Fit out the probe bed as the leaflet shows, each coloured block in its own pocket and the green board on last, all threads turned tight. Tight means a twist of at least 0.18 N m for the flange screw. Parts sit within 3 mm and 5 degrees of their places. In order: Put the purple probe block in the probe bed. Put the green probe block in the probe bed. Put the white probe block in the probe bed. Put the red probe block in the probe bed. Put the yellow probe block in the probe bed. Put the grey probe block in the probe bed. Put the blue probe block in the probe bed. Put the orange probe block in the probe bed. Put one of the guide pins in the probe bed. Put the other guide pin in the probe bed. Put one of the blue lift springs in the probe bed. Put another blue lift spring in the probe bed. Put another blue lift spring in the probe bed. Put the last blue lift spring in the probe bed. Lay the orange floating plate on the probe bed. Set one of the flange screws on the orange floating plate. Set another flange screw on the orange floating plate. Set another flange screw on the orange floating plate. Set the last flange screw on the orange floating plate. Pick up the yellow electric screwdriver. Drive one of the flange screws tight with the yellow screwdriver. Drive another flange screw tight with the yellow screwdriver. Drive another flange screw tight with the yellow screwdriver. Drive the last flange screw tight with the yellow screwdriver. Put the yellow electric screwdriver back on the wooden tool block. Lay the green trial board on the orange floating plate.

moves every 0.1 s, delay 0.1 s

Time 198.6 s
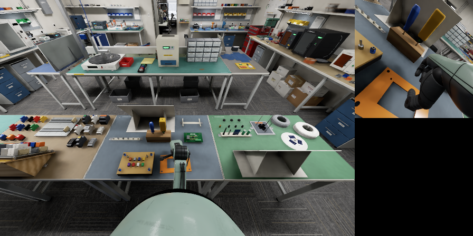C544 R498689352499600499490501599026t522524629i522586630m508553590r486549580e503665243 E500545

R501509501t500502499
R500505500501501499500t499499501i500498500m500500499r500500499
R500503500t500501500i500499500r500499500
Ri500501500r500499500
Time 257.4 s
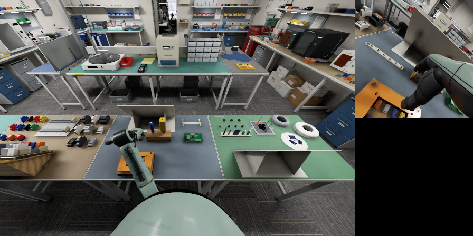C544 R435665359500600500498500600111t521490648i530624649m508615650r487548579e481658272 E500545

Rt499495499m500514500
hold
hold
Rm500501500
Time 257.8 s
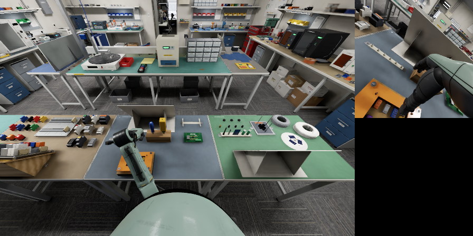C544 R435665359500600500498500600115t520487647i531625649m508625650r487548579e481658272 E500545

hold
Re502496497
Re503493495
Re504492495
Re504492494
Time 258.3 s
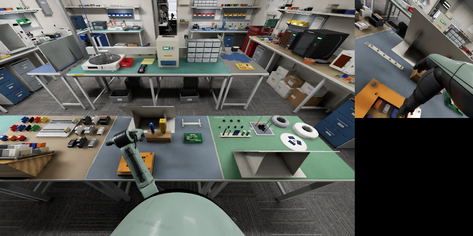C544 R435669359500600500498500600115t520487647i531625649m508625650r487548579e482659271 E500545

R500501500e504490494
Re505488493
Re506486492
Re506485492
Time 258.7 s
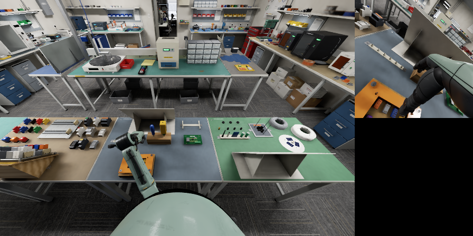C544 R435676359500600500498500600115t520487647i531625649m508625650r487548579e484661268 E500545

Re506484492
Re506483492
Re505482492
Re505482493
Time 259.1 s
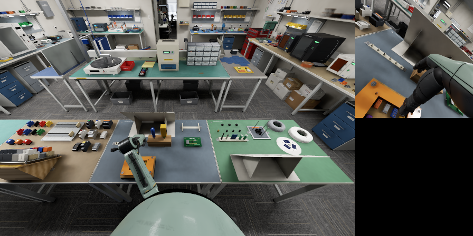C544 R435684359500600500498500600115t520487647i531625649m508625650r487548579e486661265 E500545

Re505482493
Re505482493
Re504482494
Re504482495
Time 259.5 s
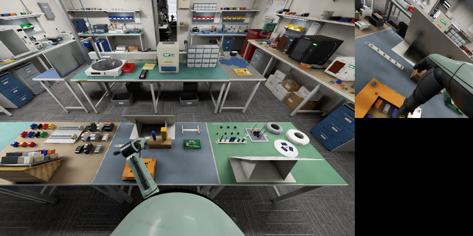C544 R435694359500600500498500600115t520487647i531625649m508625650r487548579e488662262 E500545

Re504482495
Re503482495
R500499500e503482496
Re502484496
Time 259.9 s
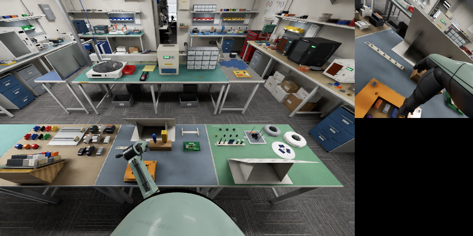C544 R435703359500600500498500600115t520487647i531625649m508625650r487548579e489663261 E500545

Re502487497
Re502490497
Re501492498
hold
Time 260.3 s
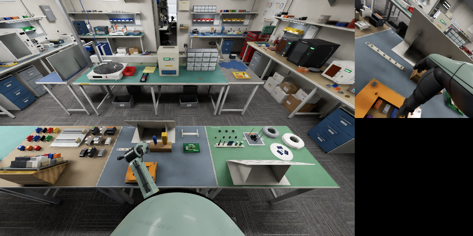C544 R435707359500600500498500600115t520487647i531625649m508625650r487548579e490662260 E500545

Re501496499
hold
R500499500
hold
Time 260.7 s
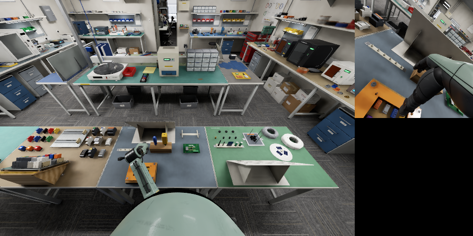C544 R435708359500600500498500600115t520487647i531625649m508625650r487548579e490662260 E500545

hold
R501492500t500503501i500497501m500497500
R501483500t500506501i500494500m500494499
R502471502t500509501i500491500m500491499
R505461504t499511501i500490500m500490500
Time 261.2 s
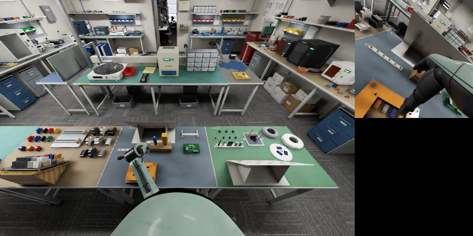C544 R436701359500600500498500600106t520493649i531618650m508619649r487548579e490662260 E500545

R510454508t499511500i500490500m500489500
R516453513t500511500i500490500m500489500
R524458519t500510500i500489500m500489500
R532466525500501500500t500510500i500489500m500489501
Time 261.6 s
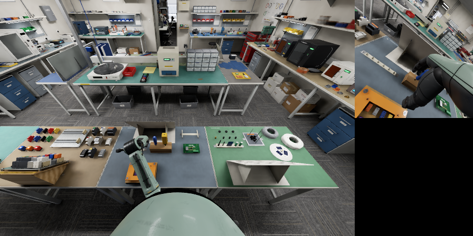C544 R441683364500600501498499600083t520505649i531606650m508607649r487548579e488660267 E500545

R538478530t500510500i500490500m500489500
R541489532t500508500i500496500m500495500
R542496533t500502500i500497500m500496500
R542498533t500502500
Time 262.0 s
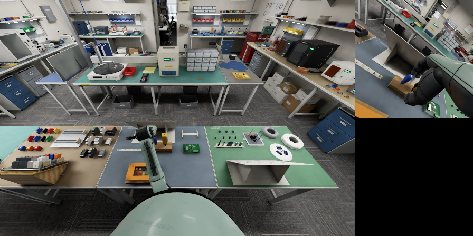C544 R458675377500600500498500600061t519516649i531596650m508596650r487548579e491658277 E500545

R538500529500501500500i500498500m500498500
R532501525t500500499i500499500
R522503517t500501500
R513504510
